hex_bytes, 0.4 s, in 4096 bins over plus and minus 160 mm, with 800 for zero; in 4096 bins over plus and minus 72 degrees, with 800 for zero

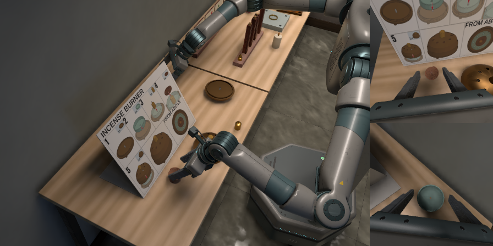R -90 1022 1185, -60 79 -12, -19 0 98, 116. L 3 991 683, -50 83 26, 47 0 88, 75. Camera 1867, 2 74 67, 100 -3 0

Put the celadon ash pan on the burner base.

7DA8038868017FC8013098008008008008008006AF
